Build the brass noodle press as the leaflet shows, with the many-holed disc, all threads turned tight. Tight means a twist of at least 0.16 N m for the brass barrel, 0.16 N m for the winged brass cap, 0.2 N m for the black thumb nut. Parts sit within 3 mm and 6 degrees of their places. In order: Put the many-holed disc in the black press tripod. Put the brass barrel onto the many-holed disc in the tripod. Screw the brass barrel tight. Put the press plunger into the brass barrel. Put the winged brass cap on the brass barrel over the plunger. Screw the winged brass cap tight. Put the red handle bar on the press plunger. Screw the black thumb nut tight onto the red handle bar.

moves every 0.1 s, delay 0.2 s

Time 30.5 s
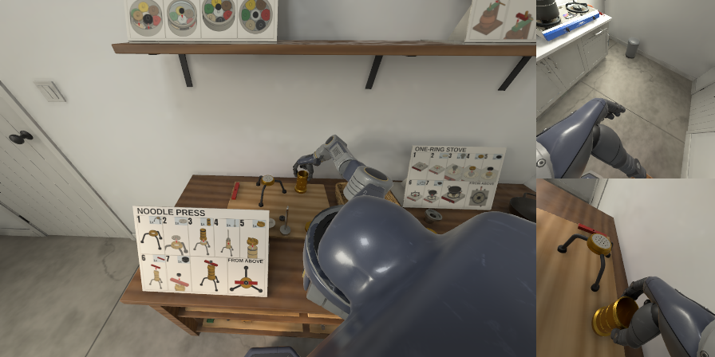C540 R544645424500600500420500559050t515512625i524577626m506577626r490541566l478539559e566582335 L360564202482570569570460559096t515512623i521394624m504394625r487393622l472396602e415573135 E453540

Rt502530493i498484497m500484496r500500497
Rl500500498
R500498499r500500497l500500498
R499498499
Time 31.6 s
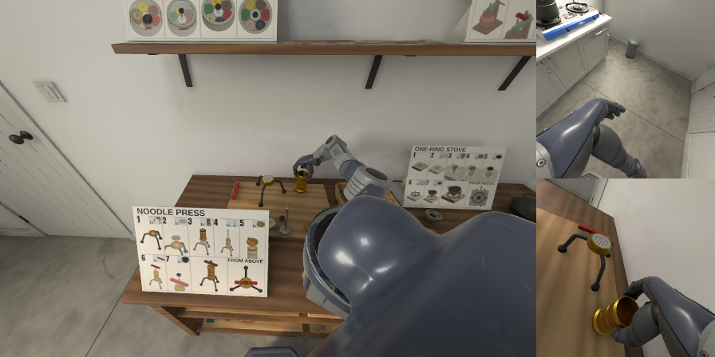C540 R544645424500600500420500560047t516514624i524576625m506576625r490542557l478541552e566582335 L360563202482570569570460559096t515512623i521394624m504394625r487393622l472396602e415573135 E453540

R490470497501497500500
R480459495500496500500
R469455493500494500500
R463458492500493500500e499481504
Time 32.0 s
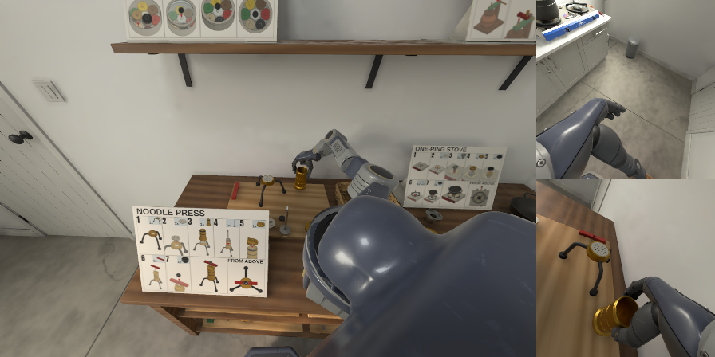C540 R541637423500600500418500557048t516514625i524576625m506577626r490542556l478542551e568580334 L360563202482570569570461559096t515512623i521394624m504394625r487393622l472396602e415573134 E453540

R459461491500492501500e496479506
R457463491500491501500
R455466491500492500500
R453470490500493500500
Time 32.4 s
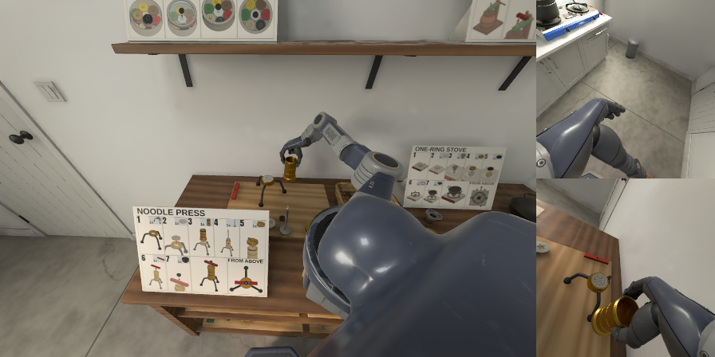C540 R525619420499600500412500548047t516514625i524576625m506577626r490542556l478542551e568572336 L360564202482570569570460559096t515512623i521394624m504394625r487393622l472396602e415573134 E453540

R455482490500494500500
R460494491500495500500e485498507
R475505494500497501500e490502505
R490509497e495504503
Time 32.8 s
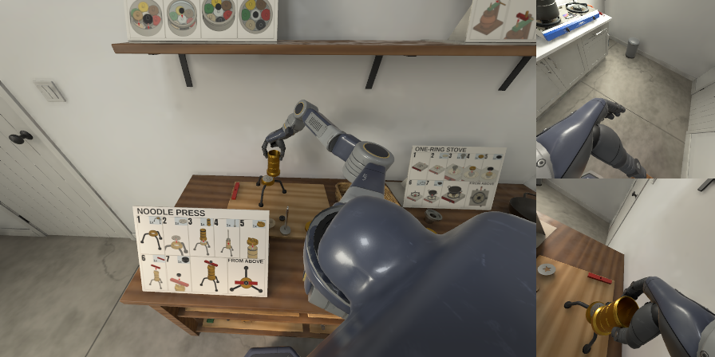C540 R505610417500600499408500538047t516514625i524576625m506577626r490542556l478542551e563567340 L360564202482570569570460559096t515512623i521394624m504394625r487393622l472396602e415573134 E453540

R499506499e498503501
hold
R501497498
hold
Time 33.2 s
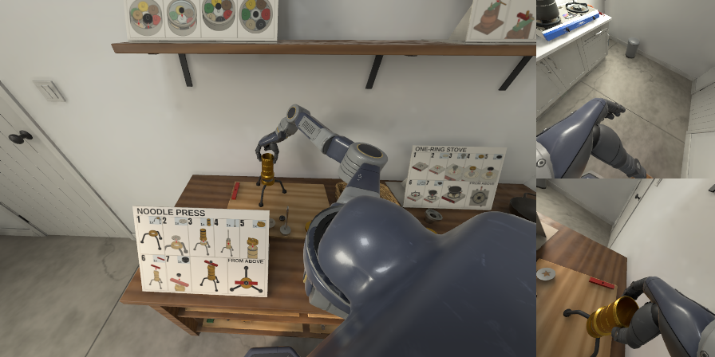C540 R500614416499600499407500537047t516514624i524576625m506577626r490542556l478542551e560568341 L361564202482570569570460559096t515512623i521394624m504394625r487393622l472396602e415573134 E453540

hold
hold
hold
hold
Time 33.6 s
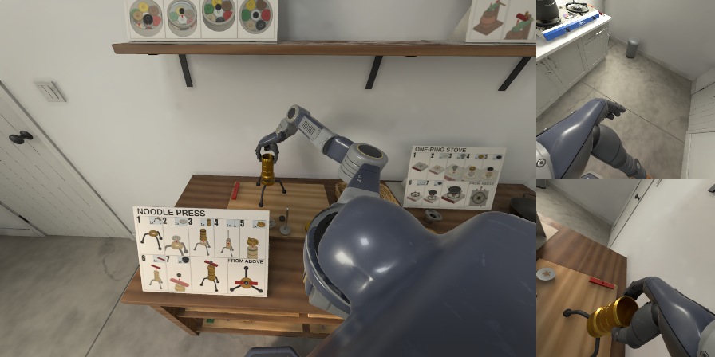C540 R500614416499600499407500537047t516514624i524576625m506577626r490542556l478542551e560568341 L360564202482570569570460559096t515512623i521394624m504394625r487393622l472396602e415573134 E453540

hold
R501497498
hold
R501497498
hold
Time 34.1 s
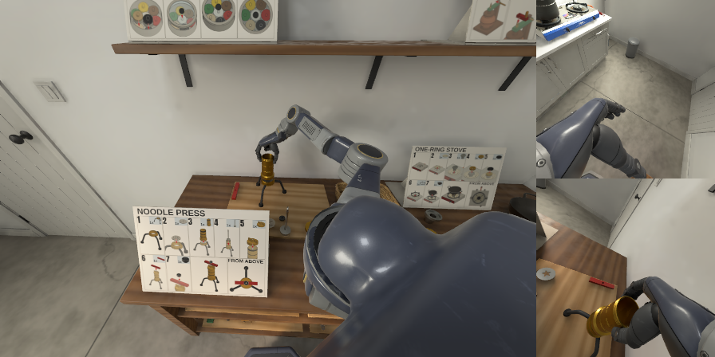C540 R500614416499600499407500537047t516514624i524576625m506577626r490542556l478542551e560568341 L360564202482570569570460559096t515512623i521394624m504394625r487393622l472396602e415573134 E453540

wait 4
R501500498
R501503498
R500505498t501530493i499485497m499484495r500501500
R500506498
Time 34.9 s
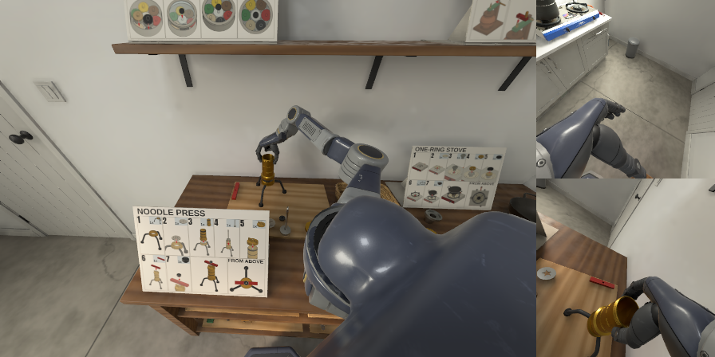C540 R500615416499600499407500537047t516514624i524576625m506577626r490542556l478542551e561568341 L360564202482570569570460559096t515512623i521394624m504394625r487393622l472396602e415573134 E453540

R500505498
R501504499
R501502499
R500501498
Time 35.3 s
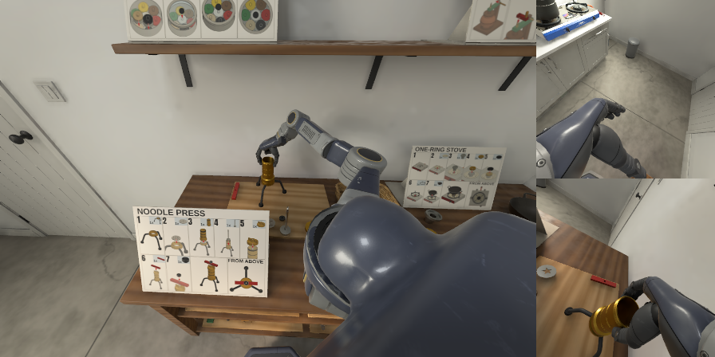C540 R500619416499600499407500537047t515514624i524576625m506577626r490543556l478542551e561571340 L360564202482570569570460559096t515512623i521394624m504394625r487393622l472396602e415573134 E453540

hold
hold
hold
R501498500500507500500
R501498501500516500500
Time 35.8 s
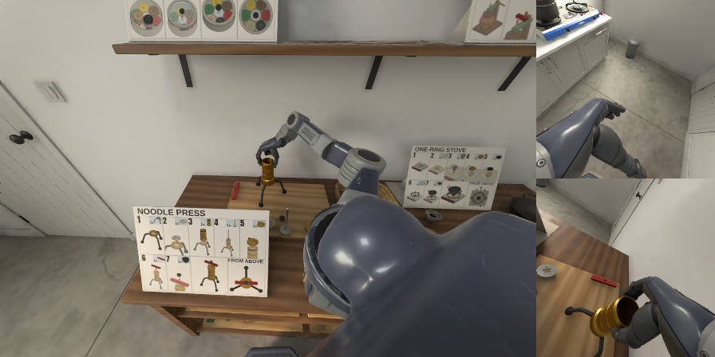C540 R500620416499600499407500537047t515514624i524576625m506577626r490543556l478542551e560572341 L360564202482570569570460559096t515512623i521394624m504394625r487393622l472396602e415573134 E453540

R500498500501519500500e513492494
R499499499501519500500
R500498498500519500500
R500498498500520500500
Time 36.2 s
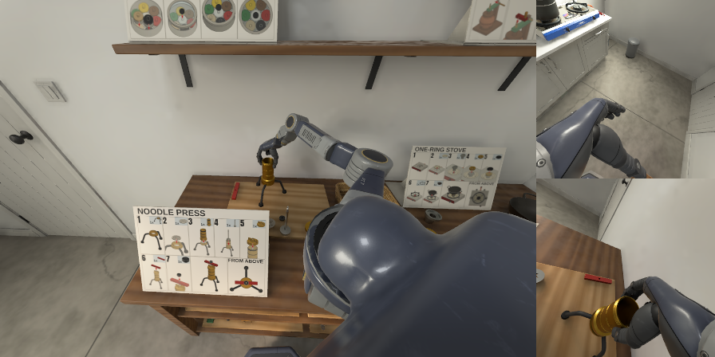C540 R500620416500600500415500553047t515514624i524576625m506576626r490543556l478542551e564570339 L360564202482570569570460559096t515512623i521394624m504394625r487393622l472396602e415573135 E453540

R501498498500520500500e506484497
R502498497500519500500
R502498498500519500500
R502498499500520500500
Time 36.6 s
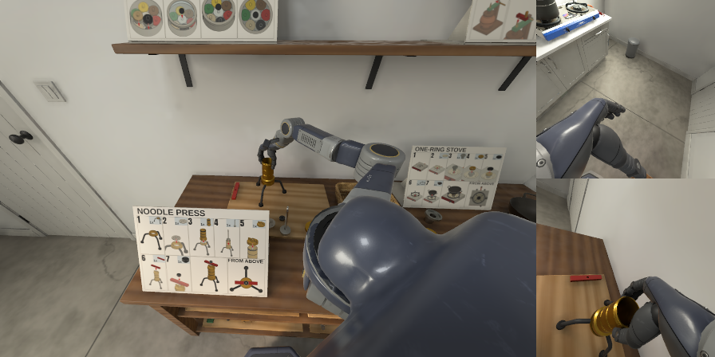C540 R500620416500600500435500576047t514514624i524576625m506577626r490543556l478542551e568564337 L360564202482570569570460559096t515512623i521394624m504394625r487393622l472396602e415573134 E453540

R502498500500520500500e494484503
R502498501500519500500
R501498500500519500500e490485504
R501498498500521500500
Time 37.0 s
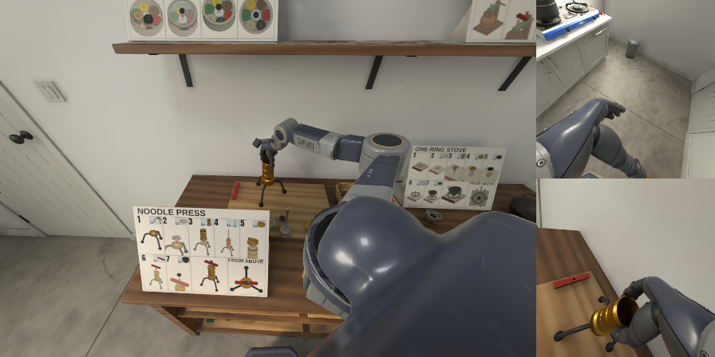C540 R501620416500600500459500591047t514514624i525576625m506577626r490543556l478542551e568558337 L360564202482570569570460559096t515512623i521394624m504394625r487393622l472396602e415573134 E453540

R501498498499528500500t503531493
R501499498499536500500e475489511
R500499499500541500500
R500499499500544500500e461497515
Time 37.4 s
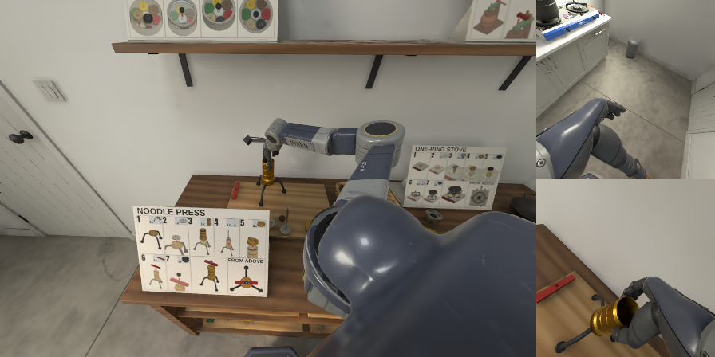C540 R501619416500600500493500600047t515514624i525576625m506577625r490543556l478542551e562552339 L360563202482570569570460559096t515512623i521394624m504394625r487393622l472396602e415573134 E453540

R501499498500545500500
R501498498500545500500e454505513
R500498498499545500500
R500499498499543500500
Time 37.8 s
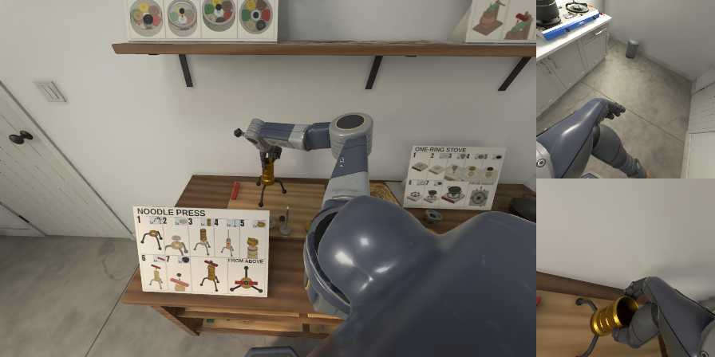C540 R501620416499600500554500584047t515514624i525576625m506576625r490543556l478542551e547551345 L360564202482570569570460559096t515512623i521394624m504394625r487393622l472396602e416573134 E453540

R500499498500536500500e457513504
R500498497500526500500
R500498498500514500500
R500499498
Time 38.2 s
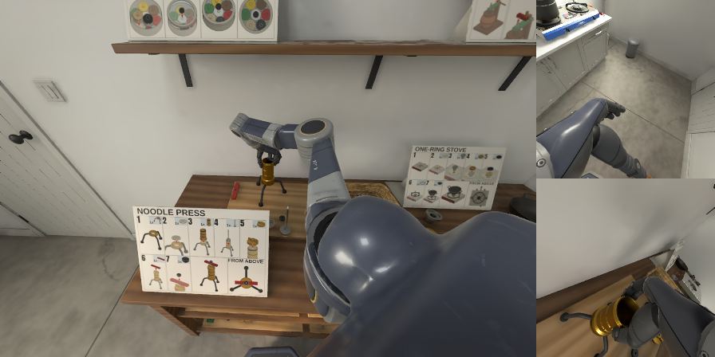C540 R501620416499600500593501536047t515514624i524576625m506576625r490543556l478542551e528556348 L361564202482570569570460559096t515512623i521394624m504394625r487393622l472396602e416573134 E453540

hold
hold
R500500498t502523495i498489498m500488496
R500500498499498500500t501508499i499496499m500496499
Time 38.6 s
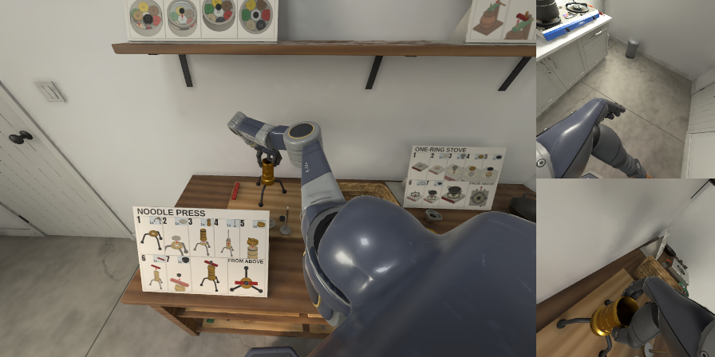C540 R501620416500600500597500524047t515514625i525576625m506576625r490543556l478542551e523557348 L361564202482570569570460559096t515512623i521394624m504394625r487393622l472396602e416573134 E453540

R500500498499494500500t500499500i500501500m500501500
R500500499500487500500t499498500i500502500m500502500
R500500499500472501500t499497500i500502500m500503500e532487498
R501500499500458501500t499496500i500503500m500504500
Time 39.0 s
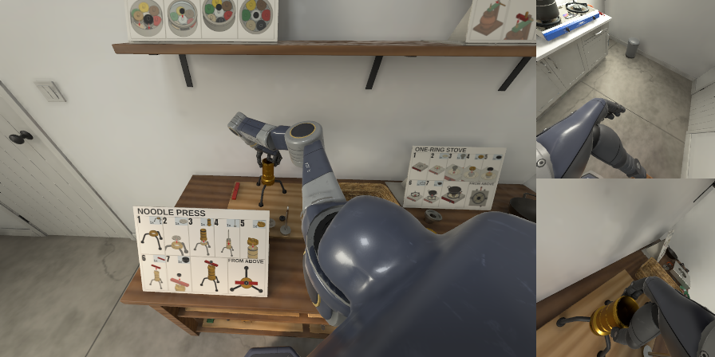C540 R501620416500600500596500527050t517513624i524578625m506578625r490543556l478542551e524557349 L361564202482570569570460559096t515512623i521394624m504394625r487393622l472396602e416573134 E453540

R501499499500451501500t500498500i500503500r500498503l501498504
R501499499500450501500r500497504l500499503e549489488
R501499499501450501500t500501500r500499505l501498506
R501500499501450501500i499500500r500499503l500499503e544500484
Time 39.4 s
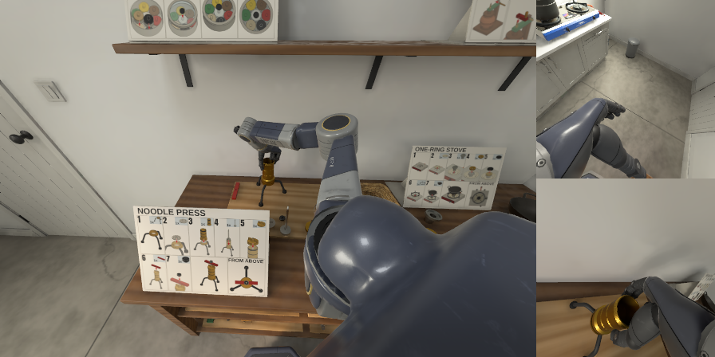C540 R500620416500600499560501580058t516510624i524582625m506582626r490542558l478541553e542552347 L361564202482570569570460559096t515512623i521394624m504394625r487393622l472396602e415573135 E453540

R501500500500453501500t499501500l500500503
R501499500500458501500r500500502l500500502e527508488
R501499500501461501500r500500502
R501498501501463501500t500501500
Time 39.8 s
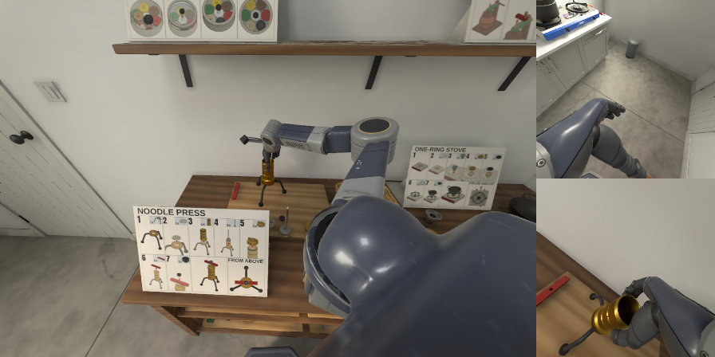C540 R500620415500600499491501600057t515511624i523583625m506583626r490540562l478540557e561551340 L360564202482570569570460559096t515512623i521394624m504394625r487393622l472396602e415573135 E453540

R502499501500464501500r500500502l501500501
R502500500500463500500r500500502e503529499
R501500500501462500500l500500501
R500499500501462500500r500500502e483532508
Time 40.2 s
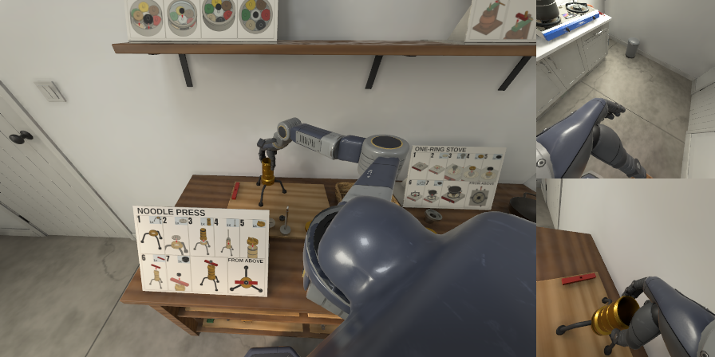C540 R500620416500600499440501580057t515511624i523582625m506583626r490540564l479539559e568560337 L360563202482570569570460559096t515512623i521394624m504394625r487393622l472396602e415573135 E453540

R501500499501465500500
R501501498500470500500
R500499499500481500500
R500499499
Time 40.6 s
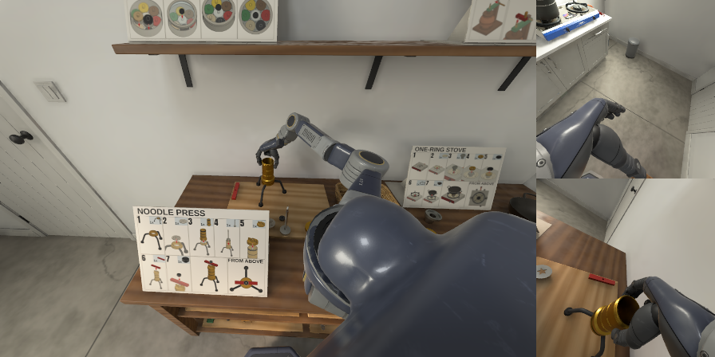C540 R501620416500600500407500537056t515511624i523582625m506583626r490540566l478539559e562572340 L360564202482570569570460559096t515512623i521394624m504394625r487393622l472396602e415573135 E453540

hold
hold
R501499499500500500500
hold
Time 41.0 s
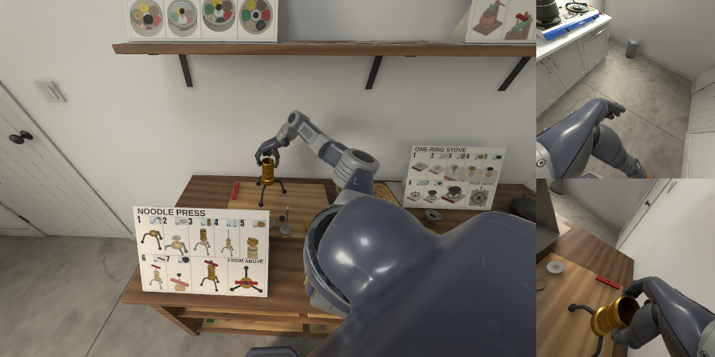C540 R500620416499600500404500527056t515511624i523582625m506583626r490540566l478539559e557573342 L360564202482570569570460559096t515512623i521394624m504394625r487393622l472396602e415573135 E453540

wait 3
R501500500
hold
hold
R501499499
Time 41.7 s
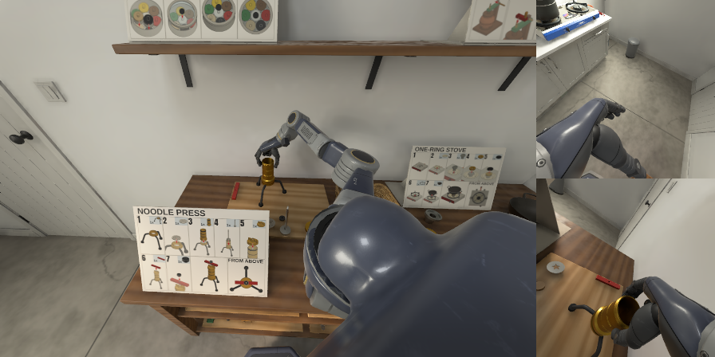C540 R501620416499600499404500527056t515511624i523582625m506583626r490540566l478539559e557573342 L360564202482570569570460559096t515512623i521394624m504394625r487393622l472396602e415573135 E453540

hold
Rt500502500i500498500m500497500
R500498499t500510500i500489500m500489500
R499497500501500499500t500506500i500497500m500497499r500500499
Rt501515498i500493499m500494498r500500497l501500498
R500498500501501500500t502526494i499490498m500491496
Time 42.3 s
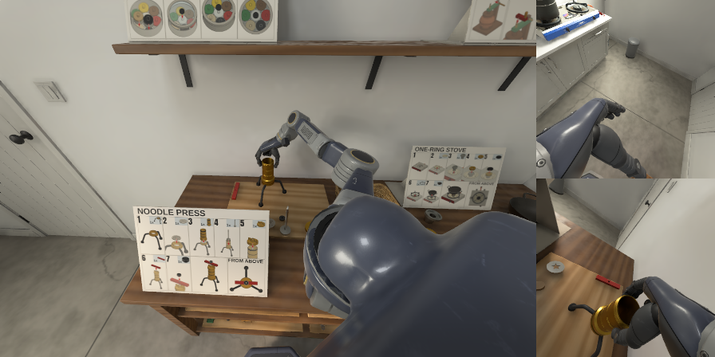C540 R501620416499600499404500527051t515514625i523580625m506580626r490540566l478539559e557573342 L360564202482570569570460559096t515512623i521394624m504394625r487393622l472396602e415573135 E453540

R500498499500508501500t502530493i499487498m500489497r500500497l501500497
R500498499500517501500t502531493i498485498m500487497r500500497
R499498500500528500500l500500498
R499498500500536500500r500500497l500500498e522487489
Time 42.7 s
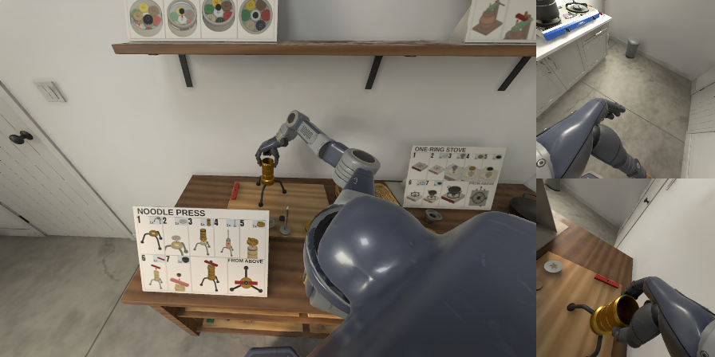C540 R500620416500600500405500531048t516516624i524579625m506578625r491540563l479539557e558573342 L360564202482570569570460559096t515512623i521394624m504394625r487393622l472396602e415573135 E453540

R500498499500539500500l500500498
R500498499500538500500t502531492r499500497l500501498
R500499500500538500500e501482501
R500499500500540500500r500501497l500501498e493497504 Le500499500
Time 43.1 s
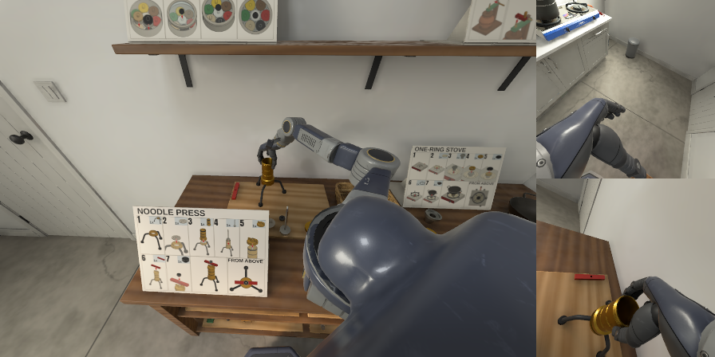C540 R500620416501600500431501572047t515516625i524578626m506577625r491540560l479540555e567568338 L360564202482570569570460559096t515512623i521394624m504394625r487393622l472396602e415573135 E453540

R500498500500542500500
R500499500500544500500
R500499500500546500500r499501499l500501499
R500499500500547500500
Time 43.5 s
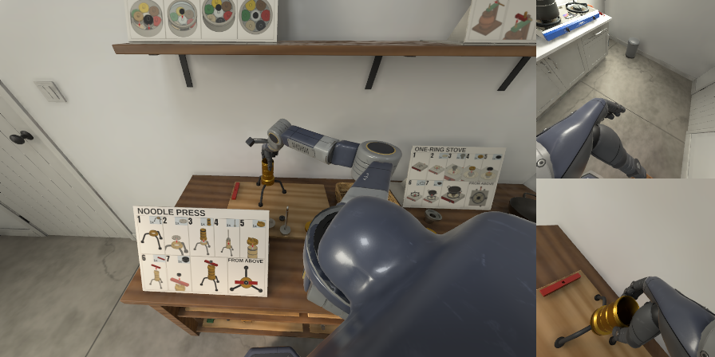C540 R500620416500600499483501599047t514516625i524578626m506577625r490541557l478541552e565564339 L360564202482570569570460559096t515512623i521394624m504394625r487393622l472396602e415573135 E453540

R500499500499547499500e456498516
R500499500499547499500t505530492i498485497r500502499
R501499500499547500500e447499512
R501499499499540500500
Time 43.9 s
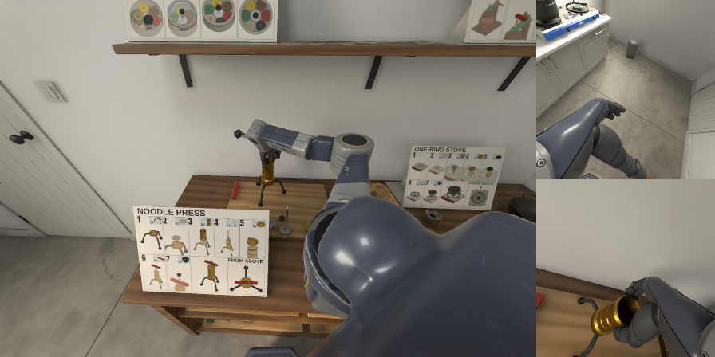C540 R500620416499600500550501587047t513516624i524578626m506578625r490542556l478542551e550563346 L360564202482570569570460559096t515512623i521394624m504394625r487393622l472396602e415573135 E453540

R500499498499531499500
R500499497499519499500
hold
hold
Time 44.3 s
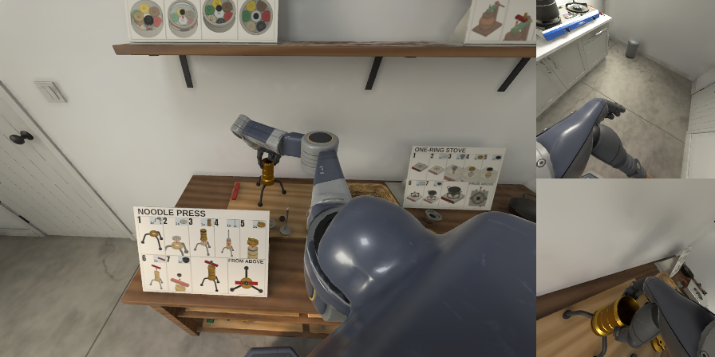C540 R500620417499600500590501544047t514516624i524578625m506578625r490543556l478542551e532564349 L360564202482570569570460559096t515512623i521394624m504394625r487393622l472396602e416573134 E453540

R502499499t505526495i498487498m500489498
Rt502511498i499495499m500495499e499496500
R501499499500495500500t499500500i500501500m500501500
R501499499500487500500t499498500i500502500m500502500
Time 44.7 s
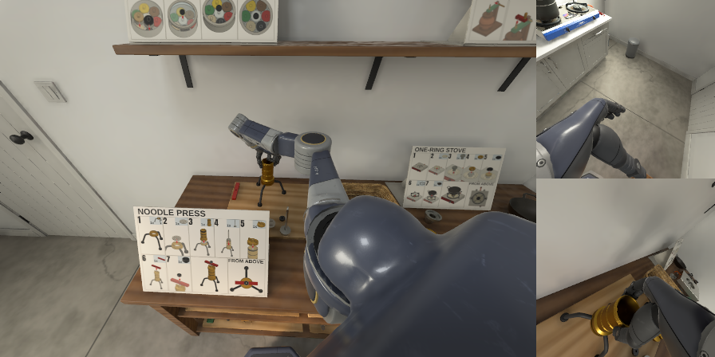C540 R500620416500600500592500539047t514516624i524578625m506578625r490543556l478542551e529564349 L361564202482570569570460559096t515512623i521394624m504394625r487393622l472396602e416573134 E453540

R501499500500472501500t499497500i500503500m500503500e532495497
R502499500500459501500t500498500i500504500m500504500
R503500498500453500500t500498500i500502500m500503500e550495489
R503500498500452500500m500501500
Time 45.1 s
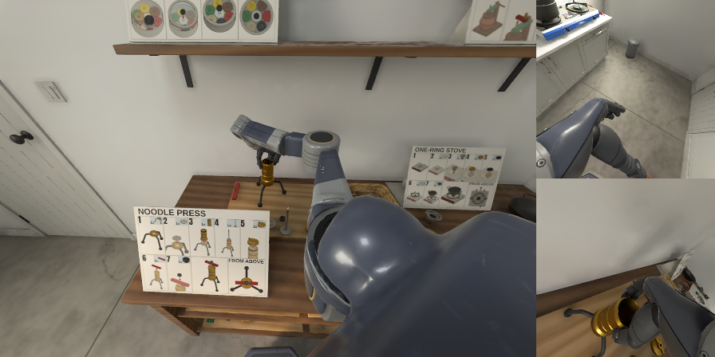C540 R500620417500600500581500559053t514512624i524580625m505580625r490543556l478542551e537562348 L361564202482570569570460559096t515512623i521394624m504394625r487393622l472396602e416573134 E453540

R501500498499451500500t499500499e543501484
R500500499499452501500
R500500499500455501500e531510486
R501500499501458501500t500499500r500498502l500499502e523508488
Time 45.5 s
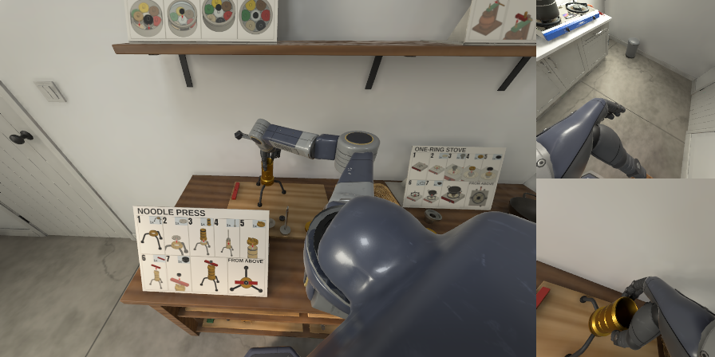C540 R500620416501600499522501597058t514510624i524582625m505582625r490543556l478542551e557561343 L360564202482570569570460559096t515512623i521394624m504394625r487393622l472396602e415573135 E453540

R501500499500459501500t501500501m501500500r500499504l501498503
R501500499500460501500t501501501r500497505l501497504
R500499499500461501500r500499506l501499505
R501500499500461501500t501502500r500500504e490516505
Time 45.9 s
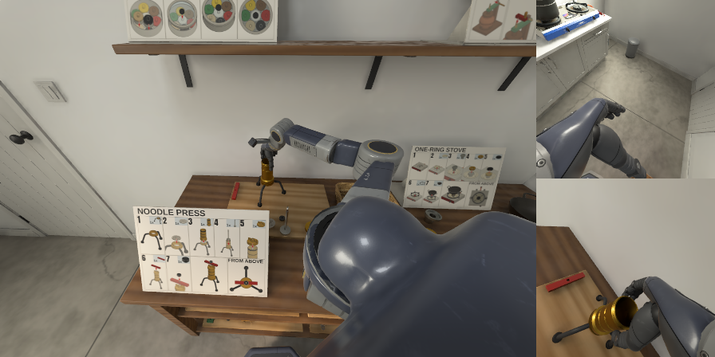C540 R500620416501600499459501591058t514509624i524582625m505582625r490542558l478541553e567565338 L360564202482570569570460559096t515512623i521394624m504394625r487393622l472396602e415573135 E453540

R501500499501460500500r500500504l500500503
R500499499501463500500
R500500499500469500500l500500502
R501500499500480500500r500500502
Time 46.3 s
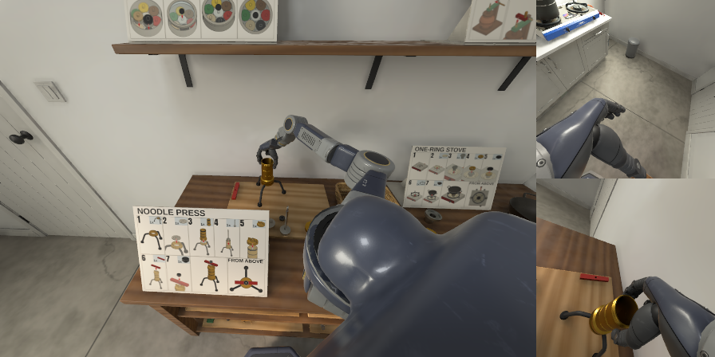C540 R500620416500600500415500552056t515511624i524582625m506582625r490541563l479539558e563573339 L360564202482570569570460559096t515512623i521394624m504394625r487393622l472396602e415573135 E453540

R501499499r500500501
hold
hold
hold
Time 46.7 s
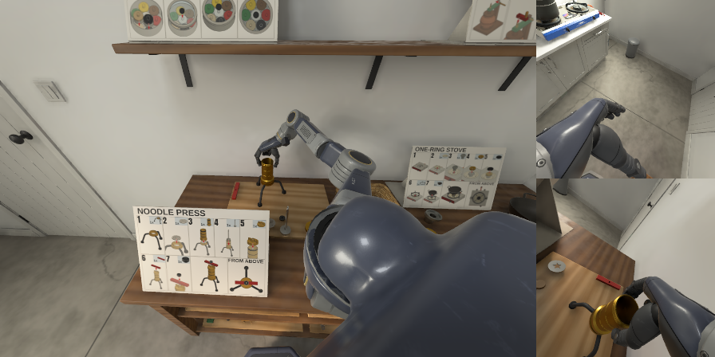C540 R500620416500600500403500524056t515512624i524582625m506582625r490540566l478539560e556574343 L360564202482570569570460559096t515512623i521394624m504394625r487393622l472396602e416573134 E453540

hold
hold
R499500499t500506500i500494500m500494500
Rt500501500i500499500m500499500
R499499498t501509499i500496499m500496499r500500499l501500499
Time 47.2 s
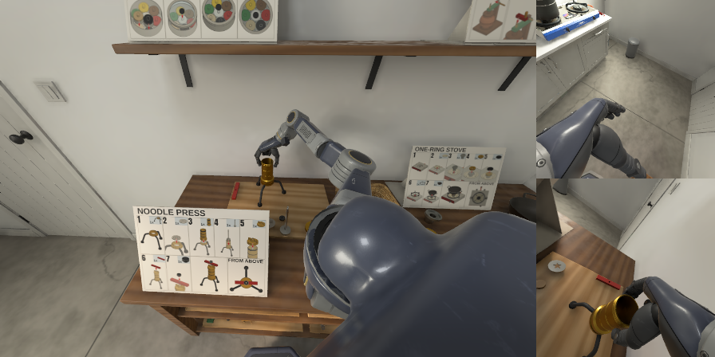C540 R500620416500600500403500524056t515512624i524582625m506582625r490540566l478539560e556574343 L360564202482570569570460559096t515512623i521394624m504394625r487393622l472396602e415573134 E453540

R500499499500502501500t501519497i499492499m500493498r500500497l501500497
R500499499500510501500t502529494i499487498m500488497
R499499499500519500500t502528494i499487498m500488497r500500497e518499491
R500499499500529500500t503530493i499485498m500487497r500500497l500500498
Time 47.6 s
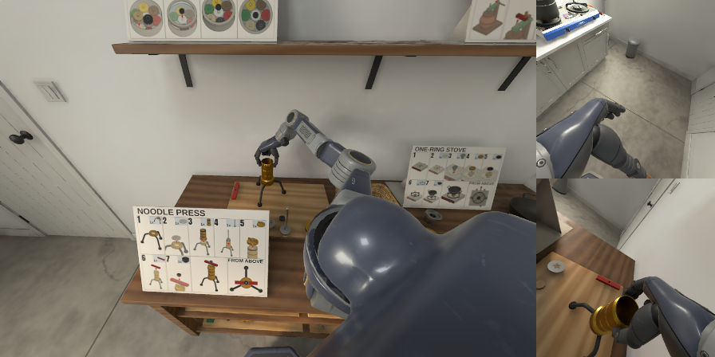C540 R500620416500600500403500525049t515515624i524579625m506578625r490540565l479539559e556574342 L360564202482570569570460559096t515512623i521394624m504394625r487393622l472396602e415573134 E453540

R500499499500537500500l501500498e523490489
R499499499501539500500r500500497l501501498
R499499499500538500500t504530493r500500497l500501498e509476497
R499500499500538500500e500486501 Le498502501
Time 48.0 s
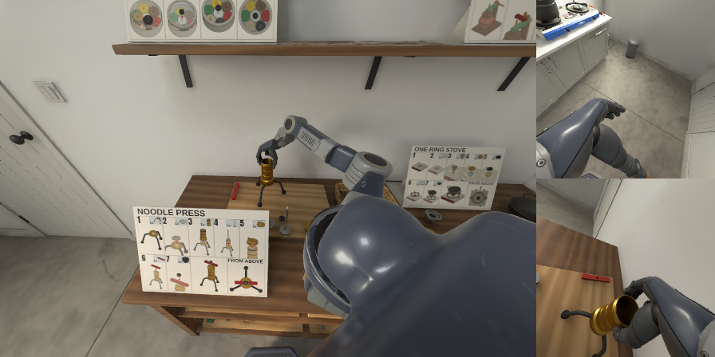C540 R500620416500600500421501562047t514515624i525578625m506577625r490540561l479539556e565572338 L360564202482570569570460559096t515512623i521394624m504394625r487393622l472396602e415573135 E453540

R499500500500540500500t506531493r500501497l500500498e491503505
R499500500500542501500
R500500500500545500500l500501498
R500500500499547499500
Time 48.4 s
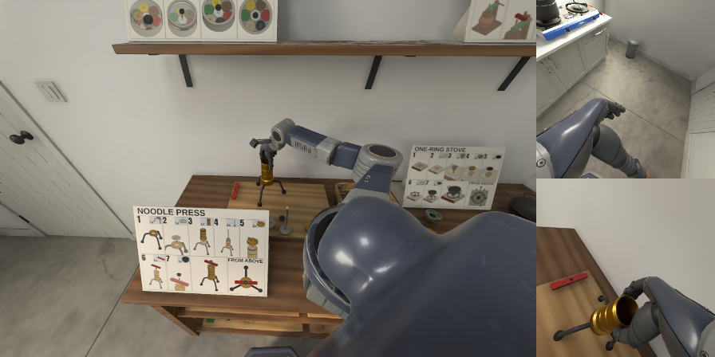C540 R500621416500600500468500595047t513515624i525577625m506577625r490541558l479540553e566568338 L360564202482570569570460559096t515512623i521394624m504394625r487393622l472396602e415573135 E453540

R499500501500547500500r499501499e462494517
R499500501500547500500
R500500501499547499500
R500500501499546499500e447496512
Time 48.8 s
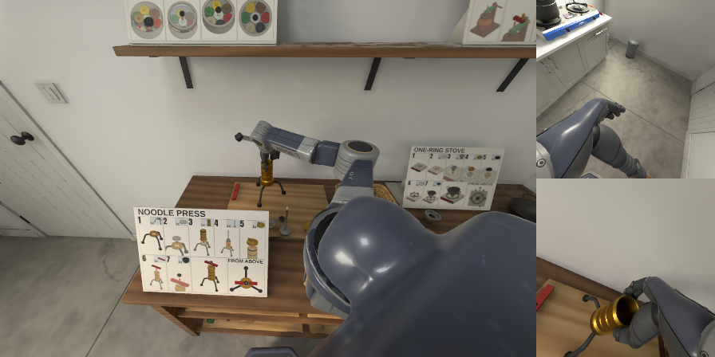C540 R500621416499600500535501594047t513515624i524577625m506577625r490541557l478541552e554565344 L360564202481570569570460559096t515512623i521394624m504394625r487393622l472396602e415573135 E453540

R500500500499539499500t508531493i498486498r500501499
R500500500500529499500
R501501499500516500500
hold
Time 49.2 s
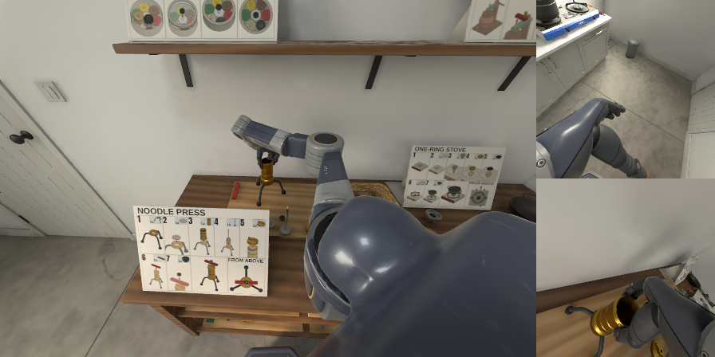C540 R500620416500600500585501553047t513515624i524578625m506577625r490542556l478541551e535564349 L360564202482570569570460559096t515512623i521394624m504394625r487393622l472396602e415573135 E453540

R501501500499501500500 L502499500
hold
hold
R501500500500500500500
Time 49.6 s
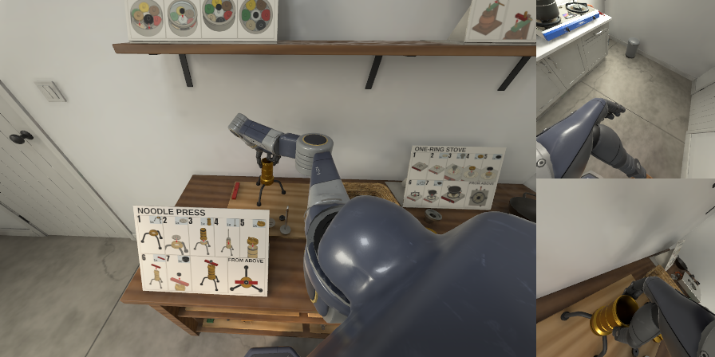C540 R500620416499600500591501541047t514516624i524578626m506577625r490543556l478541551e530565349 L360563202482570569570460559096t515512623i521394624m504394625r487393622l472396602e415573135 E453540

hold
hold
hold
R500500500t506526494i498487497m500489497
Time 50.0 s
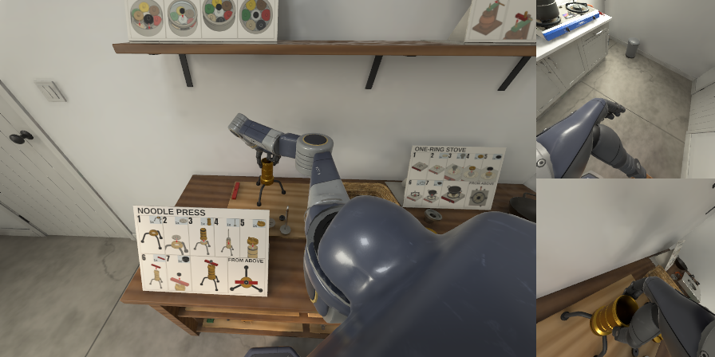C540 R500620416500600500591500541047t515516624i524578626m506577625r490543556l478541551e531565349 L360564202482570569570460559096t515512623i521394624m504394625r487393622l472396602e415573135 E453540

R500500501499499500500t502511498i499495499m500495499
R500501500499495500500t500499500i500501500m500501500
R500501500500488500500t500498500i500502500m500502500
R500500500500473500500t500497500i500503500m500503500
R501500500499459500500t500496500i500504500m500503500e545496493
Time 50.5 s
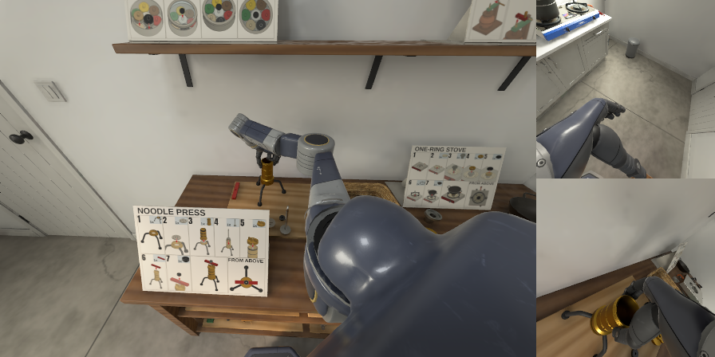C540 R500620416500600500589500546050t514514624i524579625m506579625r490543556l478541551e531565349 L360563202482570569570460559096t515512623i521394624m504394625r487393622l472396602e415573135 E453540

R502499498499453500500i500503500
R502499498500453500500i500501500
R501499498500453501500t501499500i500499500m501500500r500500503l500499502e543504484
R501500499500453501500t501500500r500499503l500498505
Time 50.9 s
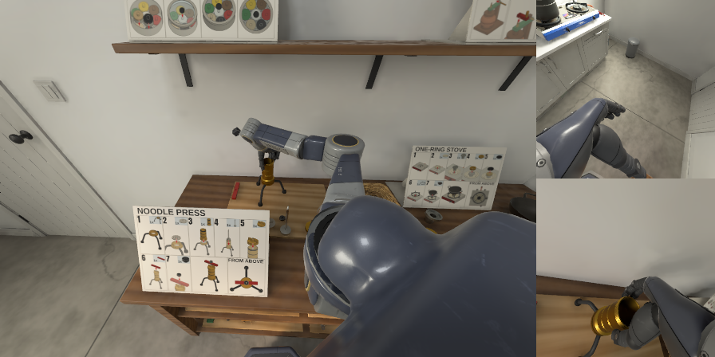C540 R500620416500600499547500588058t514510624i524583625m506583625r490543556l478541551e548564346 L361563202482570569570460559096t515512623i521394624m504394625r487393622l472396602e415573135 E453540

R501500499500455500500t501501500r500498507l500499504e528508486
R501500499500457501500t500501500r500499503e520505489
R502499500500460501500r500500502l501500502
R502499500500462501500t500501500r500500502
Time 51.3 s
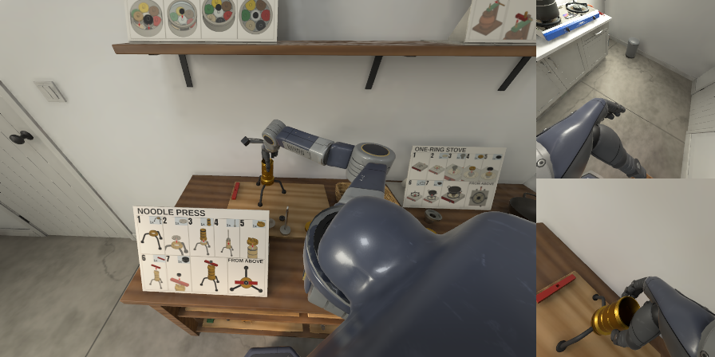C540 R499620416501600499479501598057t515510624i524582625m507582625r490541561l478540555e564567340 L360564202482570569570460559096t515512623i521394624m504394625r487393622l472396602e415573135 E453540

R501500500500462501500
R501499500500461501500r500500502l500500502
R501500500500461500500r500500502
R501500499501464500500r500500502
